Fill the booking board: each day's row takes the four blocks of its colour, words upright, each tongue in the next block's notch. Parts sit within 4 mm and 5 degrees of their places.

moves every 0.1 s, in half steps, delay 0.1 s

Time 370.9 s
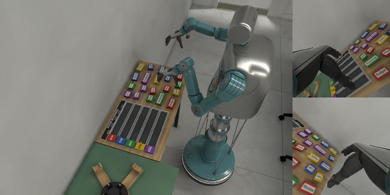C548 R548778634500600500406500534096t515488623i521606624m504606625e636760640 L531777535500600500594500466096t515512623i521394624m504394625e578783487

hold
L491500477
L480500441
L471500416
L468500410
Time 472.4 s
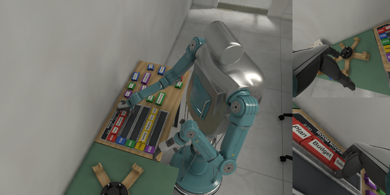C548 R453851529499600500406499534031t515515624i515576625m507545563e540782552 L521777405500600500596500529096t515512623i521394624m504394625e593778394

Rt500498500i500502500
Rt500498500i500503500
Rt500497500
Ri500503500
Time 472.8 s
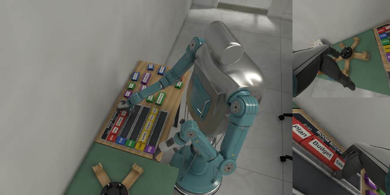C548 R453851529499600500406499534034t515513624i515578625m507545564e540782551 L521777406500600500596500529096t515512623i521394624m504394625e593778394

R500492500
R500470500i500501500
R500460500m500500501
R500474500t500501500m500499505
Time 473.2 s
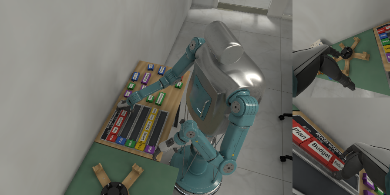C548 R453847529499600500406499534037t515511624i515580625m507545564e540782552 L521777406500600500596500529096t515512623i521394624m504394625e593778394

R500492500m500500506
Rm500500506
Rm500500505
Rm500499504
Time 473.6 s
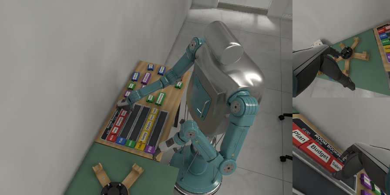C548 R453845529500600500406500534036t515512624i515580625m507544570e541782553 L521777406500600500596500529096t515512623i521394624m504394625e593778394

Re489494513
Re478486529
Re471480538
Re470476536
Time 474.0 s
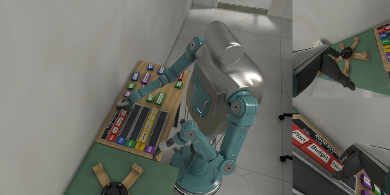C548 R453845529499600500406499534035t515512624i515580625m507543574e539781556 L521777405500600500596500529096t515512623i521394624m504394625e593778394

Re468474532
Re468472528
R500500500e468470526
Re469470522
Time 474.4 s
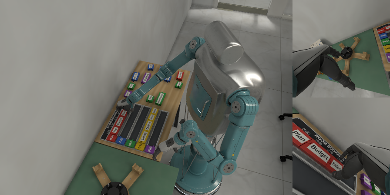C548 R453845529499600500406499534035t515512624i515580625m507543574e531774564 L521777406500600500596500529096t515512623i521394624m504394625e593778394

Re469468518
Re469468516
hold
hold
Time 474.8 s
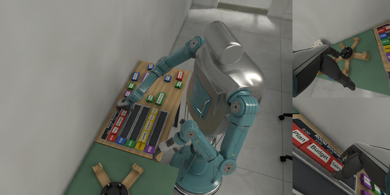C548 R453845529499600500406499534035t515512624i515580625m507543574e526769567 L521777406500600500596500529096t515512623i521394624m504394625e593778394

hold
R517488513e504492526
R538476527500502498500e514488555
R569476549e533486582
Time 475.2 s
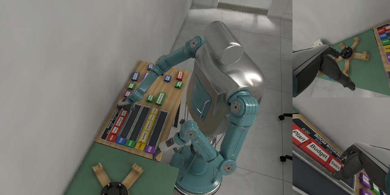C548 R457843531500600500406500534035t515512624i515580625m507543574e527767573 L521777405500600500596500529096t515512623i521394624m504394625e593778394

R594484566500502500500e550482597
R607492577500504500500e558474600
R609498577e558468592
R609500575500504498500e557460584
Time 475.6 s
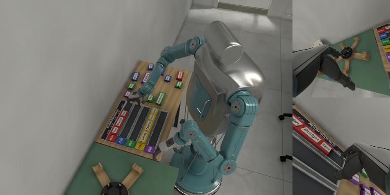C548 R475840544499600500407499536035t515512624i515580625m507543574e535764588 L521777406500600500596500529096t515512623i521394624m504394625e593778394

R609500575e553452576
R609500577500504498500e548444569
R609502577
R609502577500502500500
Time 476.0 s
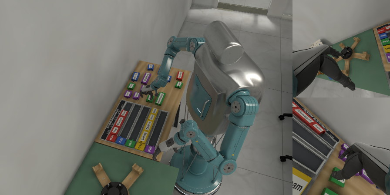C548 R501840562500600500408500538035t515512624i515580625m507543574e549751608 L521777406500600500596500529096t515512623i521394624m504394625e593778394

R609500575500504500500
R609500575
R609500575500504498500
R609500577
